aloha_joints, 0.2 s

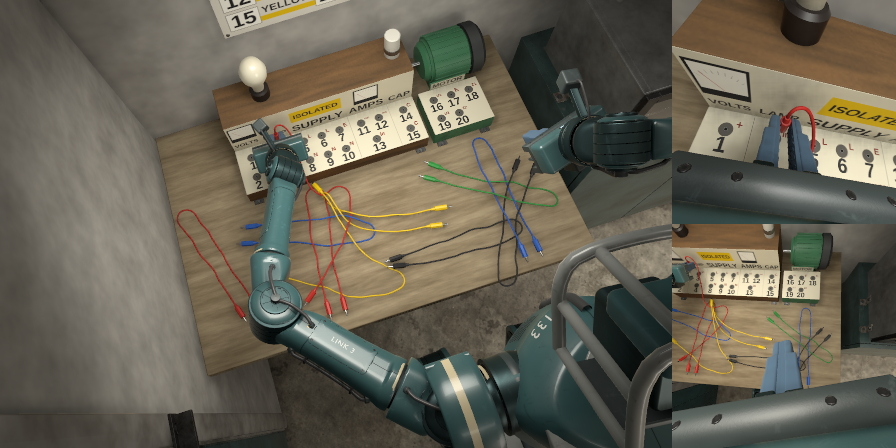R joints 150 25 -105 109 -66 76 63, 400 -41 1260, 53 8 -84, 26 -96 8, 0. L joints 92 46 -111 68 -112 28 41, 714 359 963, 76 -1 -65, -1 -100 1, 11. Torso joints 407. Base. Camera 80 329 2051, 34 -3 -94, -30 -95 -8
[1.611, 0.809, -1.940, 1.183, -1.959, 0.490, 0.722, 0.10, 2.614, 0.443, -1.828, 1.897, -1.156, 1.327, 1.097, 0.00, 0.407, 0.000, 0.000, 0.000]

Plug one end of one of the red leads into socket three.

[1.593, 0.803, -1.939, 1.173, -1.974, 0.478, 0.734, 0.00, 2.614, 0.443, -1.828, 1.897, -1.156, 1.327, 1.097, 0.00, 0.407, 0.000, 0.000, 0.000]
